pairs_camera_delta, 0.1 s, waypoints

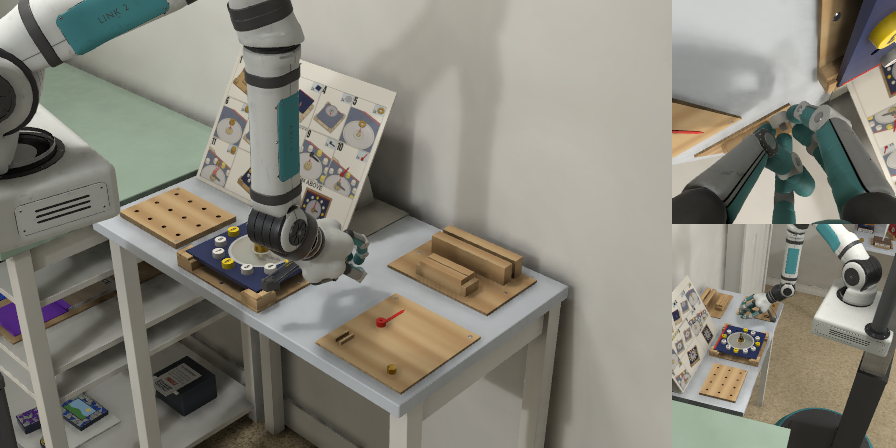R 21 69 1629, 42 27 87, 36 -93 11, 25, tips 0 28 99, 16 -4 149, 10 13 147, -10 14 146, -17 -4 149. Base. Camera 923, -1 -87 -49

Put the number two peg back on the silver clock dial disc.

position x=-6 y=-2 z=-10 rotation rx=-17.5 ry=-0.9 rz=+7.8 grip=+1 thumb thumb_x=+0 thumb_y=+1 thumb_z=+0 index index_x=-4 index_y=+0 index_z=-2 middle middle_x=+0 middle_y=+0 middle_z=+0 ring ring_x=+0 ring_y=+0 ring_z=+0 little little_x=+4 little_y=+0 little_z=-2 | base forward=+0 left=+0 turn_left=+0.0
